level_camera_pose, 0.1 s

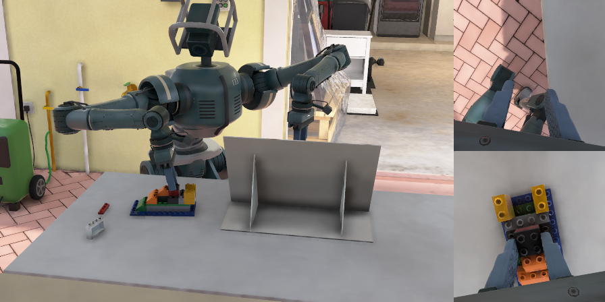R -158 653 1571, 20 98 0, -1 0 -100, 31. L 249 609 1811, -1 100 0, -51 0 -86, 40. Base. Camera 737, 0 33 94, 100 -1 0
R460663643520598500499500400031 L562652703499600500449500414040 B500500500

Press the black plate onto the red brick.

R460663643520598500499500400000
